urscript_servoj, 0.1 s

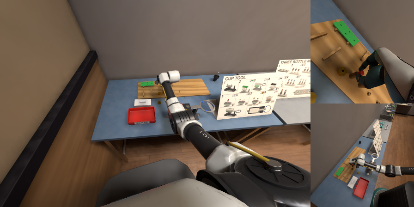R joints 46 3 53 4 -57 -8, 688 -260 70, 7 -5 -100, 99 9 7, 2, tips 15 33 124, 16 57 125, 6 44 64, -10 43 57, -21 41 52. Torso joints 444. Base. Head -15 50. Camera 68 -23 663, 62 -17 -77, -26 -97 0
servoj([0.7978, 0.0521, 0.9225, 0.0717, -1.0034, -0.1443])
rq_move(249)
set_thumb([0.015, 0.033, 0.124])
set_index([0.016, 0.057, 0.125])
set_middle([0.006, 0.044, 0.064])
set_ring([-0.010, 0.043, 0.057])
set_little([-0.021, 0.041, 0.052])
set_torso([0.444])
set_base([0.000, 0.000, 0.0000])
set_head([-0.2629, 0.8723])

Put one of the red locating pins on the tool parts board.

servoj([0.7990, 0.0512, 0.8971, 0.0717, -0.9790, -0.1460])
rq_move(255)
set_thumb([0.016, 0.041, 0.122])
set_index([0.017, 0.050, 0.123])
set_base([0.000, 0.000, -0.0001])
